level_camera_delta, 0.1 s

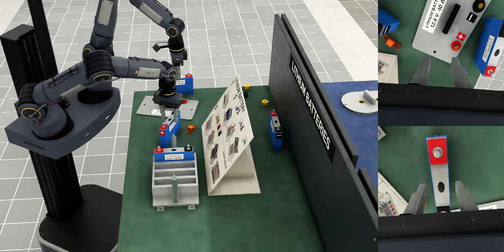R -115 1117 1562, 0 100 0, -92 0 39, 47. L -82 1030 1769, 0 100 0, -12 0 99, 33. Base. Camera 2071, -2 60 80, 100 3 0

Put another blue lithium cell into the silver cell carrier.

R499516500 L500500500 B500500500
